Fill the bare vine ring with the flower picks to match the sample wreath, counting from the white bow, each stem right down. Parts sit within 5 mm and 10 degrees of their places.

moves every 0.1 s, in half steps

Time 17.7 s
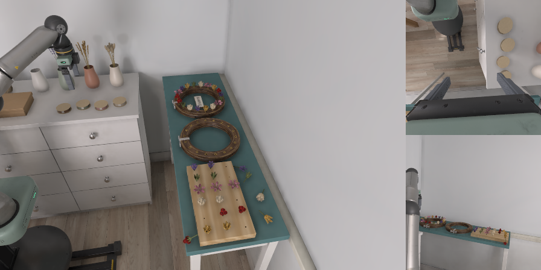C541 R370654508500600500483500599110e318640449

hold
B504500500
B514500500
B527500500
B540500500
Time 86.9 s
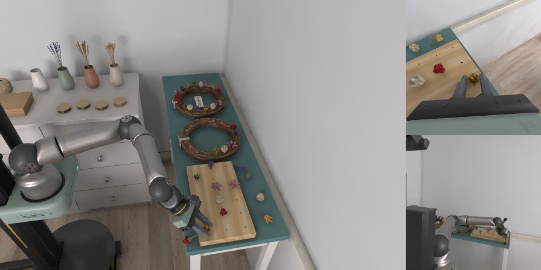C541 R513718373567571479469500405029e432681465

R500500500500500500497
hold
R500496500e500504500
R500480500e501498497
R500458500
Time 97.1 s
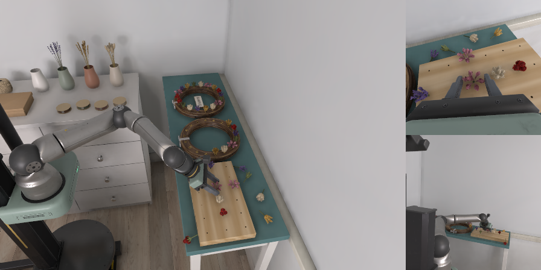C541 R523718419570571497496500400047e419683486

hold
R500500500500500500497
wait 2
R500498500
R500480500
R500458500
R500434500
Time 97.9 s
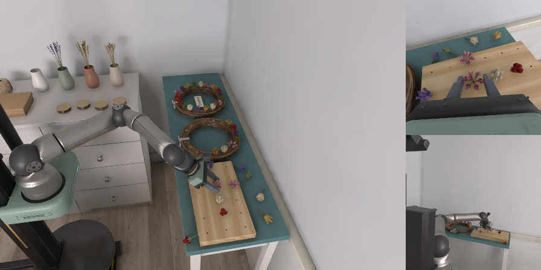C541 R523713419570571497496500400045e419680486

R501418506e498460496
R502426537e487470511
R506446571500498500500e475480526
R511468595e467496536
R512486601500498500500e465502537
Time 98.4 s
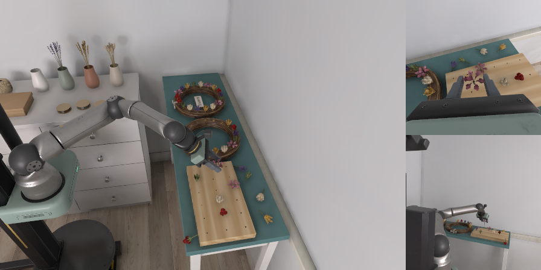C541 R524697430571571498497500400045e415673490

R512496606500496500500e468506534
R510498606e469510531
R510500606500498500500e470514530
R510502606500496500500e472510525
R512502606e477510520
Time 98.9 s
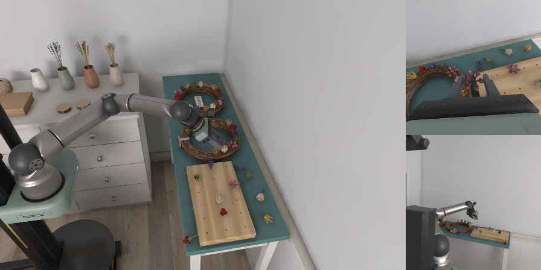C541 R527696462570571500500500400045e406676499

R511500604499496498500e484512517
R512498606e487508513
R511502604502498499500e491508509
R510500606502496499500e492506506
R510498606e503504501
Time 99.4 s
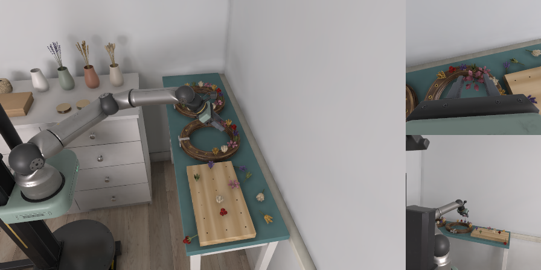C541 R530696492571571502503500400045e402678502

R511500604500498500500e504506496
R513502603500496500500
R512506601
R508512594
R506520571502498499500
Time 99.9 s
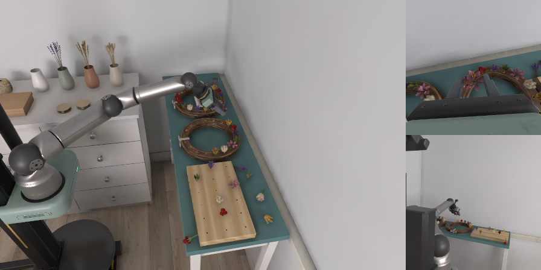C541 R533697518571571503504500400045e407679499

R505526547
R503522525500498500500
R501514511
R500506500
R502504499
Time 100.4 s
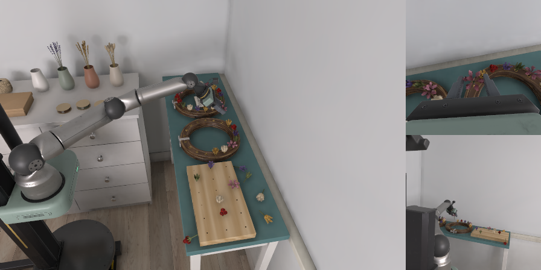C541 R534702527571571504506500400045e409680497

hold
R500500500
hold
hold
R499510498
R499522498
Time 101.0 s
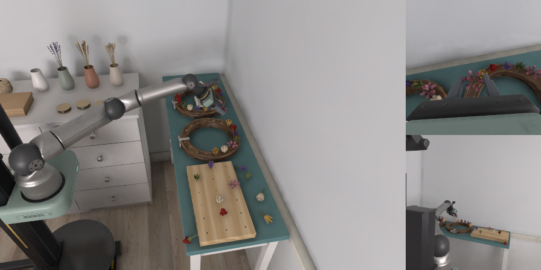C541 R534704527571571504506500400045e408681497

R500530500
R500532500
R500534500
R500530500
R500528500
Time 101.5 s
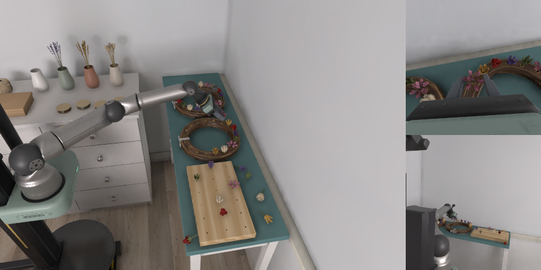C541 R534712527571571504506500400045e407686499

R500528500
R500526500
R500520500
R500512500
hold
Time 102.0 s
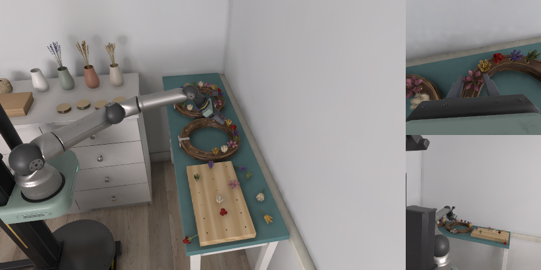C541 R534718527571571504506500400045e407689499

hold
R500500500500500500505
hold
hold
hold
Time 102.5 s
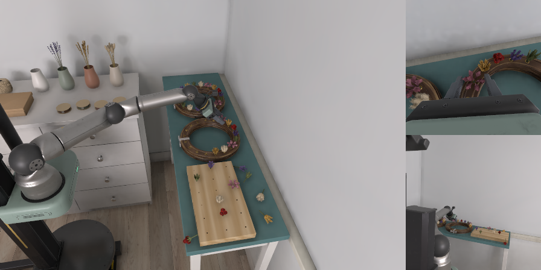C541 R534718527571571504506500400050e407689499

R500490500
R500472500
R499450494e505478497
R499430485e503468496
R498432459500502500497e493468504
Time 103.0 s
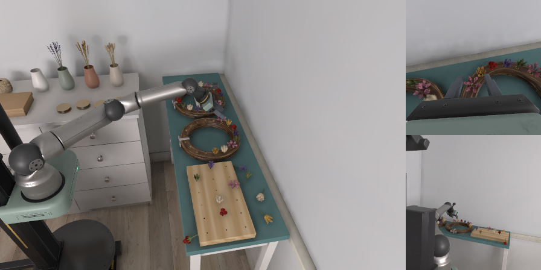C541 R534707525571571504506500400050e407684499

R496456424500504500500e484484512
R493480405500504500497e481494516
R492490399500504500500e484498512
R493496396500504500497e492502506
R493500396500504500500
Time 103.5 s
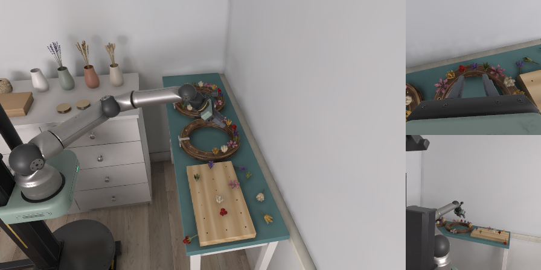C541 R532701500571570502502500400041e403682502

R492502397498506501497
R491500395498506501500
R493500394500504500497e511496490
R493500396500504500500e520498486
R494500398500506500500e522492482
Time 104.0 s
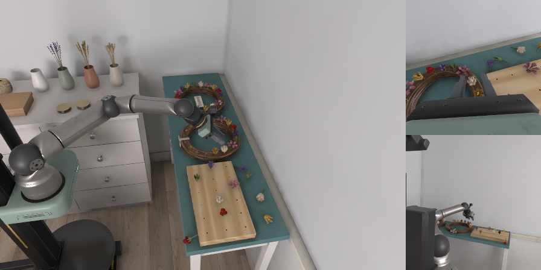C541 R530700468571570498498500400035e405680500

R493500394500506500500e525488479
R493502396499504503500e526496476
R493498396500504500500
R493502394500504500500
R492500397500504500500e531492467
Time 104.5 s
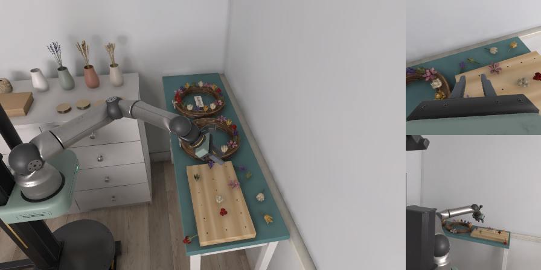C541 R528701438571571496494500400035e413677493

R493500394500506500500e536494460
R493500396500506500500e537494457
R492504399500504500500e536494455
R492510403500504500500e532498457
R494518420498504501500
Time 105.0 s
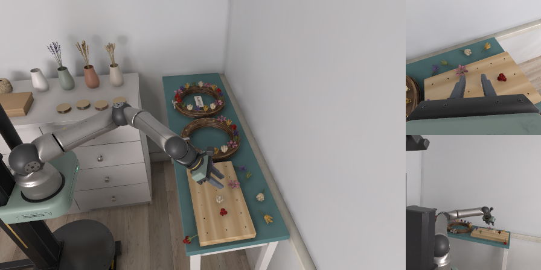C541 R526702410570571492489500401035e422676481

R497524444
R497524468500502500500
R499518485
R499510498
hold
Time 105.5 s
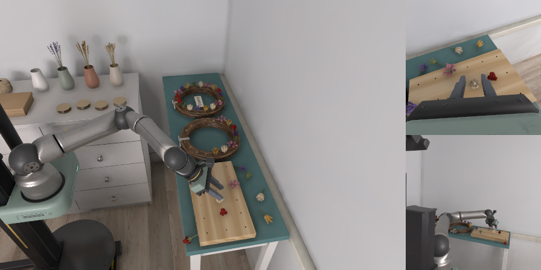C541 R525707404570571492488500401035e425677477

R501502502
hold
hold
hold
R500518500
R500534500
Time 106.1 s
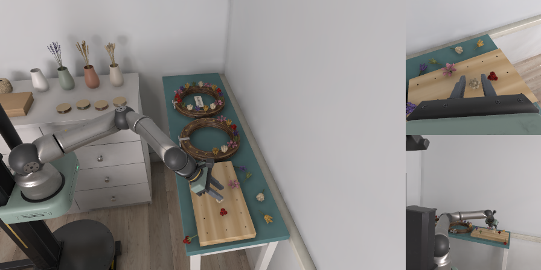C541 R525709404570571491488500401035e425678477

R500542500e501524502
R500538500e501528502
R500528500
R498516501
hold
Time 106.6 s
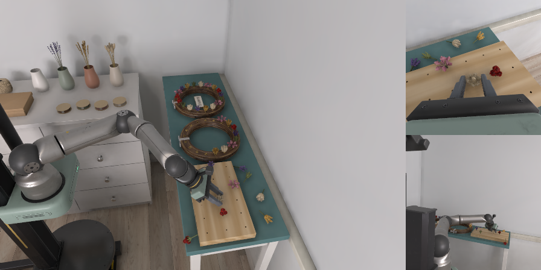C541 R525718404570571491488500401035e425683478

R500502500
R502500499500500500497
hold
R500500500500500500497
hold
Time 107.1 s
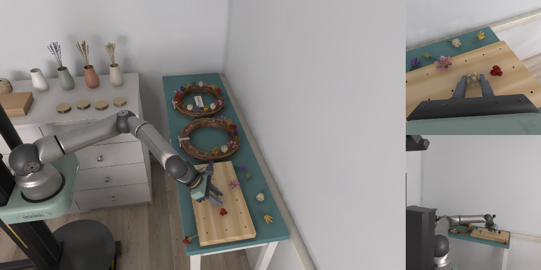C541 R525718404570571491488500401029e425683478

R500500500500500500497
hold
R500500500500500500497
hold
R500496500500500500497
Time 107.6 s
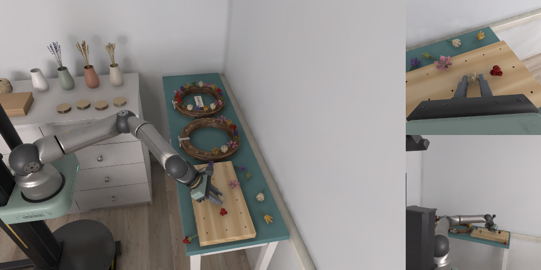C541 R525718404570571491488500401025e425683478

R500482500
R500462500
R500438500
R498422505e498460496
R498424532500498500500e487468513
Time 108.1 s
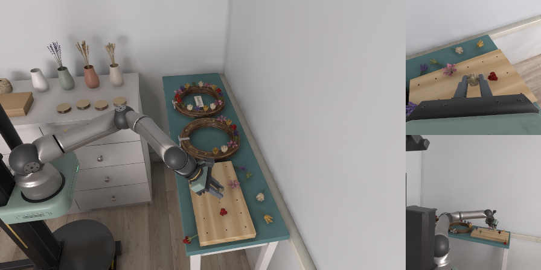C541 R525705405570571491488500401025e425676477

R501440564500496500500e475474530
R500464587500496500500e466488544
R499484598500496500500e465498546
R499496603500494500500e461508548
R499498603500494500500e460510546
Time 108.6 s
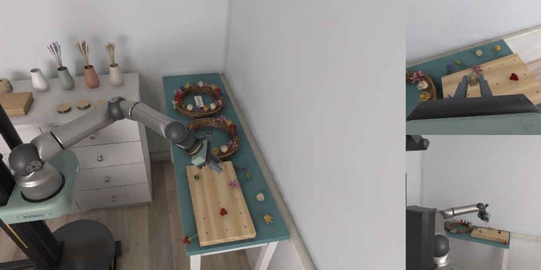C541 R525696429571571495492500400025e416674489

R499500601500496500500e462508541
R499502601500496500500e461510539
R499502603500494500500e462514536
R499500603500494500500e463510534
R499500603500494500500e467506528
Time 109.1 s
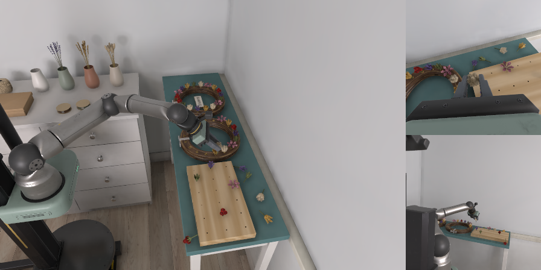C541 R525696454571571497497500400025e405676499

R499500603500494500500e469508524
R499500601500496500500e475510521
R497500602500496500500e472506520
R499502601500494500500e478506515
R499498603502494499500e486508512
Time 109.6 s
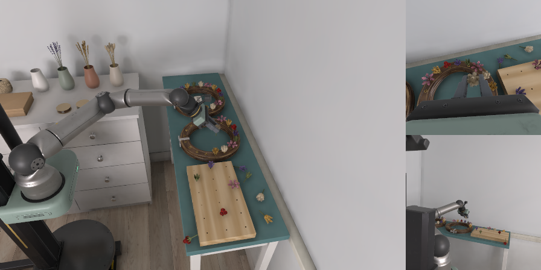C541 R524696486571571501502500400025e398679505

R499498603502494499500e485506510
R499502603500494500500e487504506
R499502601500494500500e497504504
R499500601500494500500e500504500
R499508597500496500500
